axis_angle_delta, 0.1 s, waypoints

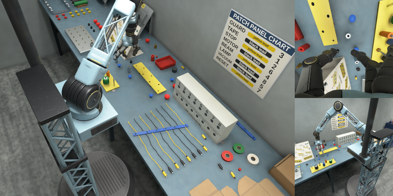R 598 452 151, 0 0 -100, -97 24 0, 43, tips 0 -34 176, 30 124 157, 0 32 178, -30 123 159. Base. Camera -128 -698 1228, 41 51 -76, 82 -57 6

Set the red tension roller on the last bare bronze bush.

position: 7.2 0.0 4.3; rotation: 0.00 0.02 -1.00 4.7; thumb: 0.0 0.0 0.0; index: 0.0 0.0 0.0; middle: 0.0 0.0 0.0; ring: 0.0 0.2 -0.1
base: 0.0 0.0 0.0
